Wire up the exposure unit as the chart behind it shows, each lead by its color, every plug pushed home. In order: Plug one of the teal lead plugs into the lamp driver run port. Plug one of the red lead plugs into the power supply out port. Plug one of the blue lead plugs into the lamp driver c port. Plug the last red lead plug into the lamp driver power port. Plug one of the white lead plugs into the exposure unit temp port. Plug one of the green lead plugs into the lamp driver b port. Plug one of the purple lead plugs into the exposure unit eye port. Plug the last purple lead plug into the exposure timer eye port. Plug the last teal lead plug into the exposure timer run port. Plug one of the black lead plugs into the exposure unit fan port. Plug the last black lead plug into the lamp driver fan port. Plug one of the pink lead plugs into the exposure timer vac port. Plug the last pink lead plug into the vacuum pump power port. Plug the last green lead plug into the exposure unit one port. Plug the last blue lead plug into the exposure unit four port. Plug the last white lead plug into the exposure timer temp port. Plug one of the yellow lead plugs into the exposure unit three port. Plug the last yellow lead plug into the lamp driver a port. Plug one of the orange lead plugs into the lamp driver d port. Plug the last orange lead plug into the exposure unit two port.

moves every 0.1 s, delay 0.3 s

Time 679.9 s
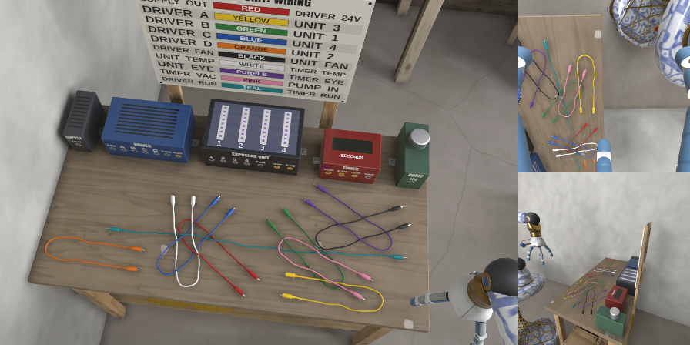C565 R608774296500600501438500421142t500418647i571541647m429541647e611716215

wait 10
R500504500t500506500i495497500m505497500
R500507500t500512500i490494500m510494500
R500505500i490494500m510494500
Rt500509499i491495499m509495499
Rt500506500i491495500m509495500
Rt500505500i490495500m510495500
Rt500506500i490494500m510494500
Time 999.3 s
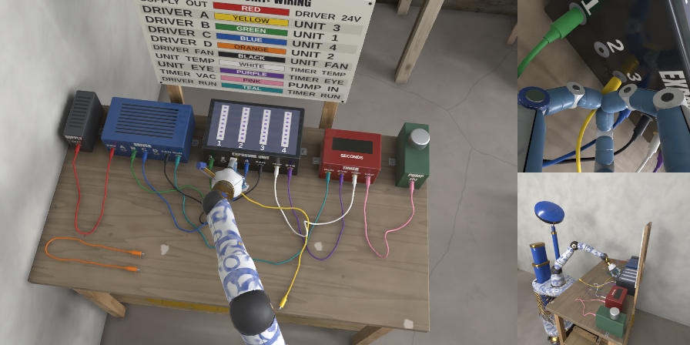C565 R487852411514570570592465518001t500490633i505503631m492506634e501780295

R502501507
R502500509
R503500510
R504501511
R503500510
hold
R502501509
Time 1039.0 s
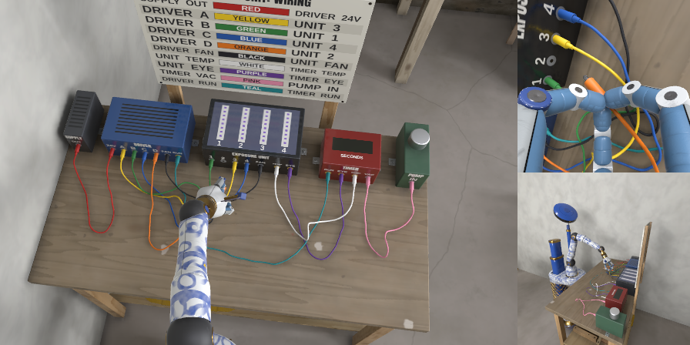C565 R478846393517578561480563425001t500493630i508504633m491504633e471764281

R499510522505495500500
R501504513
Rt500504498i489495492m511495492
R499500501501500501500t500503499i491496494m509496494
hold
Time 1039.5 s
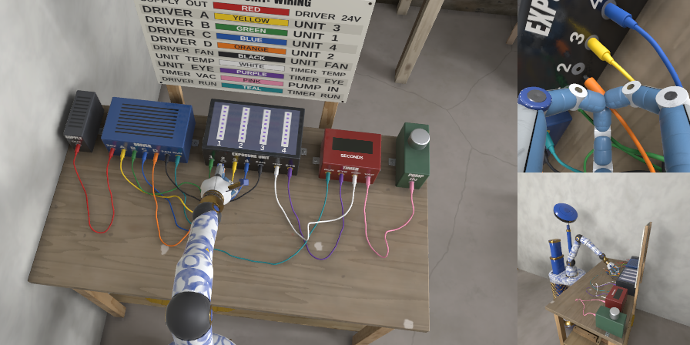C565 R479852407509566574493575434001t500493630i508504633m491504633e469768292

Ri490495493
hold
R500499503499501500500
R501497506498501500500
R500500507
R498503507
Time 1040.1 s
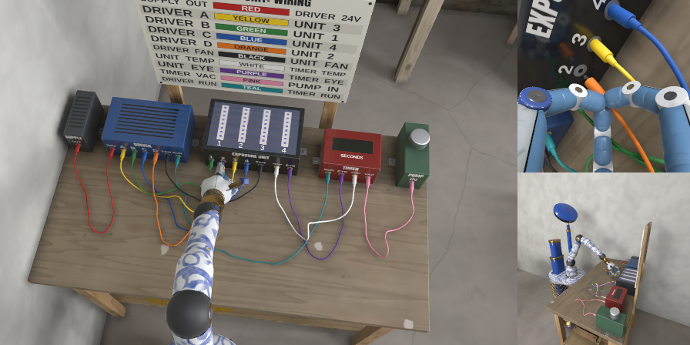C565 R478852408509566575492575435001t500493631i508504634m491504633e469768293

R498503505
R500501504
R501499504
R501499505
Rt500504498i489494492m511495492
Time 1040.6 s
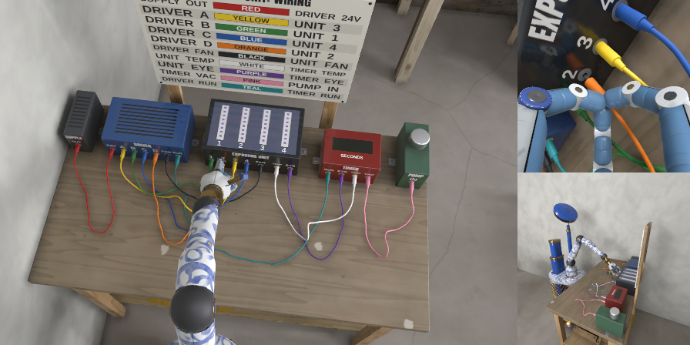C565 R478853411509567574492574434001t500493631i508504634m491504634e471769295

Rt500505497i488494491m512494491
R500499502500500500500i487493490m513494490
hold
hold
R501500505
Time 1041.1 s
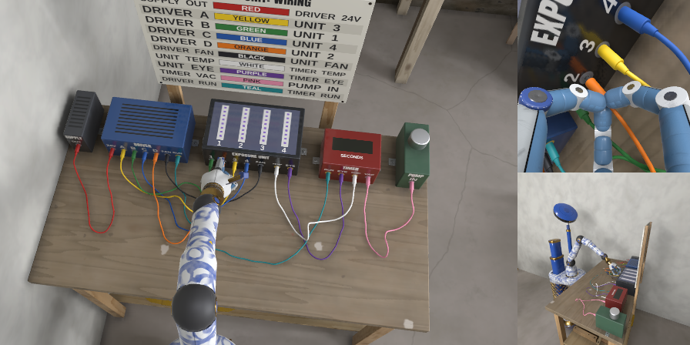C565 R478853412510567573492574433001t500494631i508504634m491504634e472770296

R501499507
R502499509
R502500510
R501500511
R502501511
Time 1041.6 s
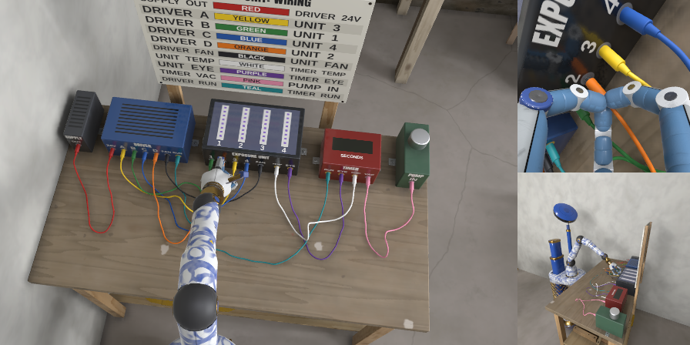C565 R478852413510567573492574433001t500495630i508505634m491505634e472770297

R501500509
hold
R500500505
R500500502
R500500501t500500499i491494493m509494493
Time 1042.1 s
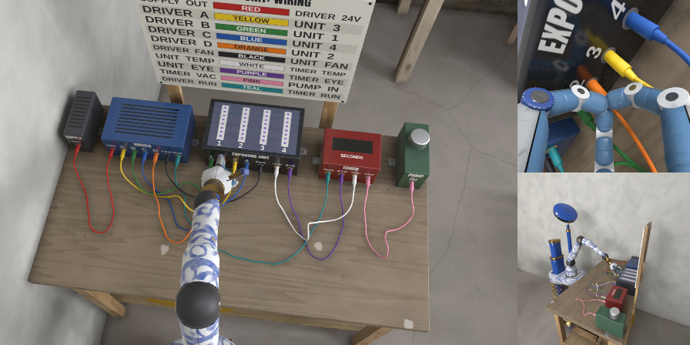C565 R478852414510568573492574433001t500496630i508506633m491506633e473771298

R500500500t500494501i499498497m502499497
R500500499t500490502i504502499m497502499
R500499498i505503499m496503499
R500497495t500494502i505504500m495504500
R499494492i505504501
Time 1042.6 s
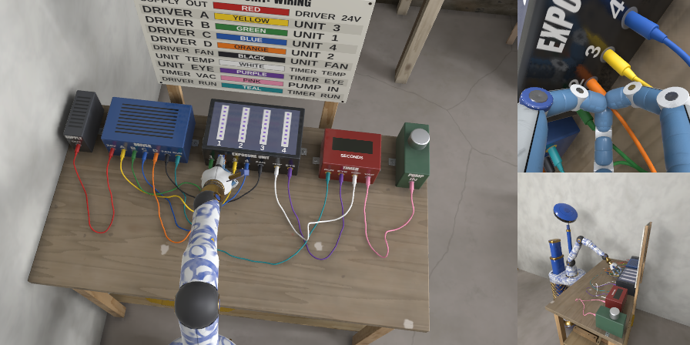C565 R478852414509567573492574433003t500492630i509505633m491505633e472770297

R498490488t500497500i507505501m493505501
R498485484t500497500m494504501
R498480480i502501500m497501500
R498478479i499499500m501499500
R498485486
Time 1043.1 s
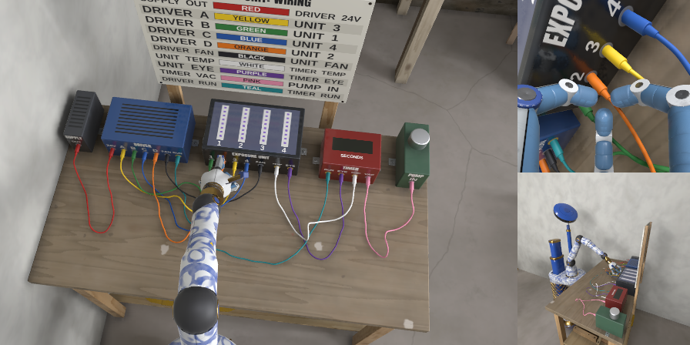C565 R478848408510567574492574434021t500483632i517510632m483510632e473767291

hold
hold
hold
hold
hold
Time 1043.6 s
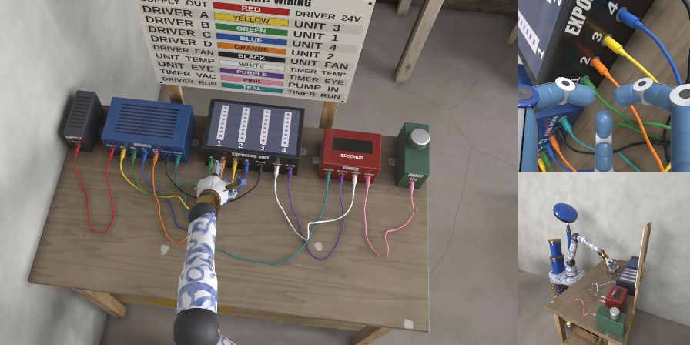C565 R477842402510567574492574434021t500482633i516509632m484509632e474764283

Re509501501
Re515501501
Re515501501
R499500500500500501500e515502501
R500500500e517502501
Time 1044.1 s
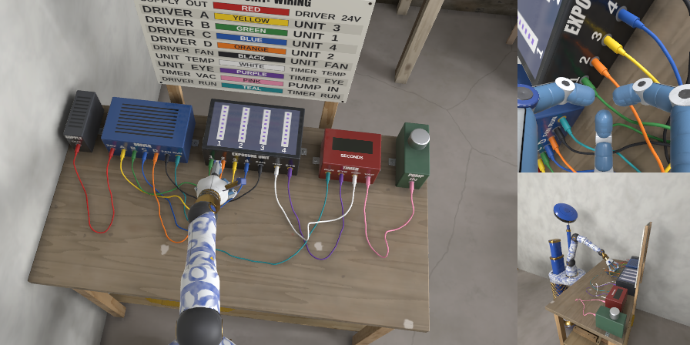C565 R477842402510567573492574433021t500482633i516509632m484509632e477765283

Re518503502
Re520504502
R499500500e523505503
Re527507504
R500499500e531510505
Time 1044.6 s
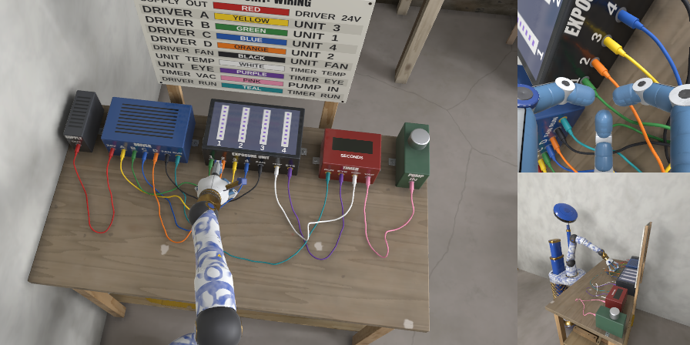C565 R477842402510567573491574433021t500482633i516509632m484509632e486766284

Re535514507
Re539519509
R499499500t500499500i501500500m499501500e541524511
R499492495t500493500i506503500m494504500e528515502
R499483487t500488500i511506500m489506500e510499487
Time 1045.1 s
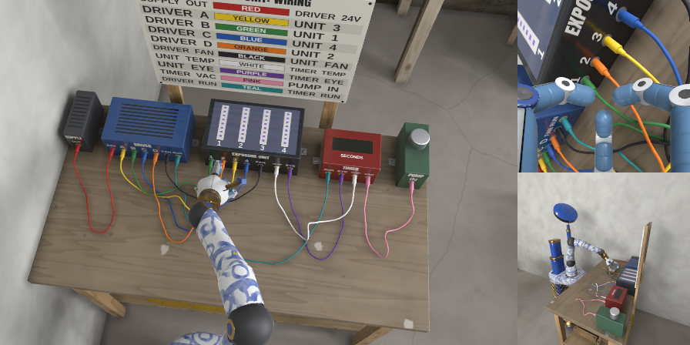C565 R477842402510568573491574433021t500482633i516509632m484509632e504773288

R499475475t500485504i515509506m485508506e501489472
R501470465t500485509i516509512m484509512e500486460
R504472455500500500500t500482513i512507511m488507511e507491453
R506478448i511506509m489506509e518500451
R508483445m494504504e530512455
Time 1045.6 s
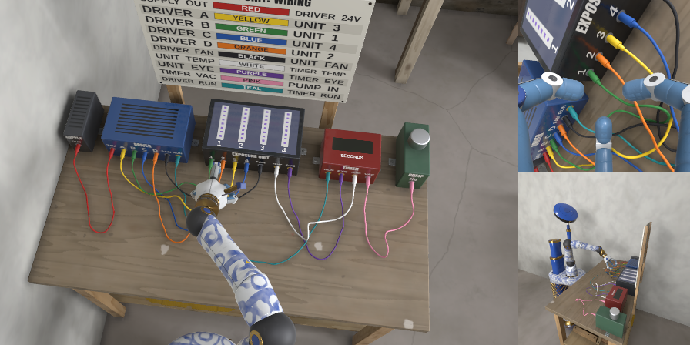C565 R477831392510567574491574434053t500466637i530517638m470517638e512773277

R509486445e535521459
R510487446499500500500
R509488448
R508491457
R506494467
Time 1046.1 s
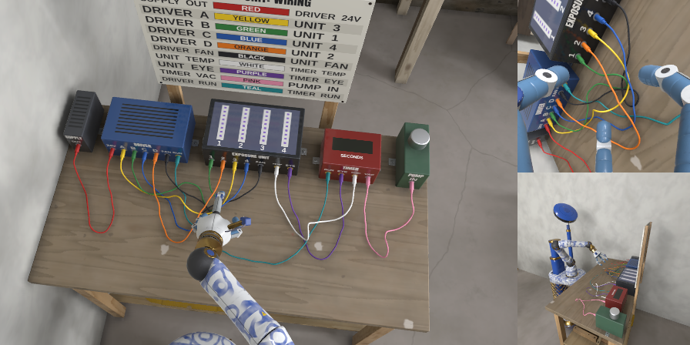C565 R481821362510566574491575434078t500453647i541523647m460524646e526780252

R503497480
hold
R499501499
hold
R500500500
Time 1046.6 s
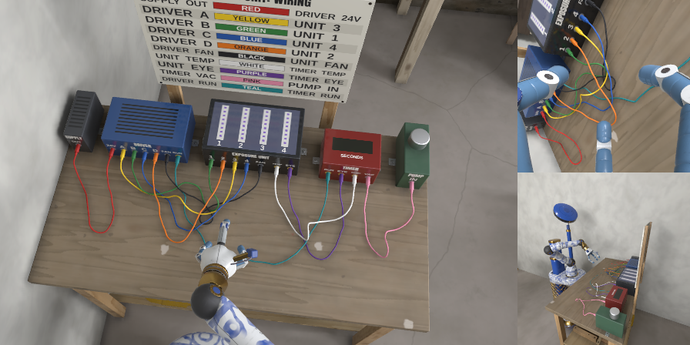C565 R484818346510567574491574434078t500453646i541523647m460524646e533788242

hold
hold
hold
R500500501
hold
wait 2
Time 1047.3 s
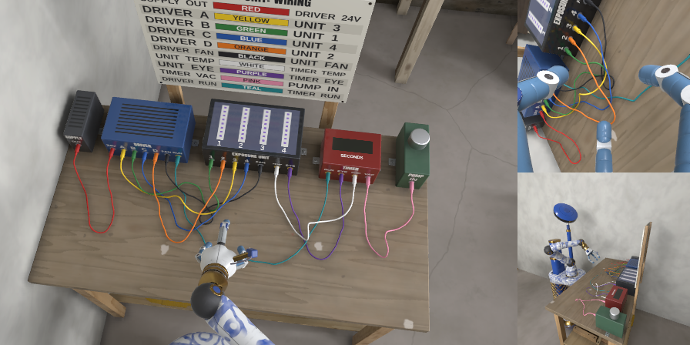C565 R484818346510567573491574433078t500453646i541523647m460524646e533788242

hold
hold
hold
hold
hold
